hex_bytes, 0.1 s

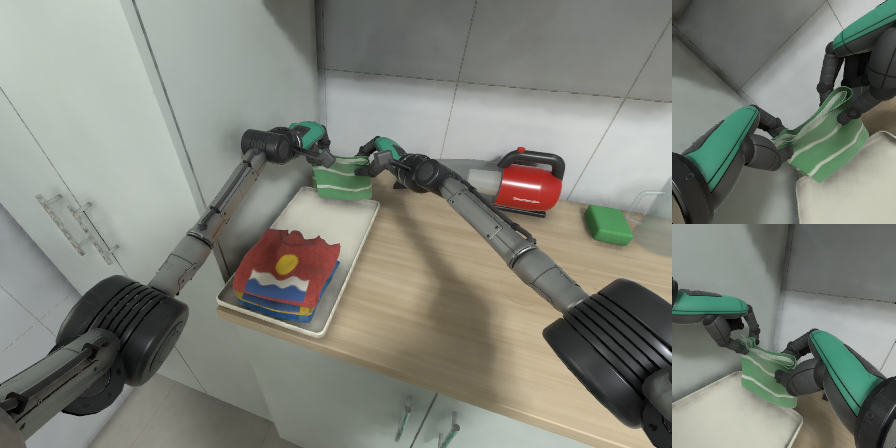R 48 381 624, -57 71 41, 1 -49 87, 0, tips 16 40 123, 23 56 125, 6 54 124, -10 43 56, -22 42 51. L -41 377 664, 15 87 47, -35 49 -80, 0, tips 16 -40 124, 24 -55 125, 8 -54 125, -10 -43 56, -22 -42 51. Base. Head 10 38. Camera 1383, -1 66 75, 100 1 0

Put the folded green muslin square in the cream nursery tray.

7F68038178277FD81BFFF8008008008008008008008008008008008008008008007FF8058127CB800800FFF800800800800800800800800800800800800800800800800800800800800
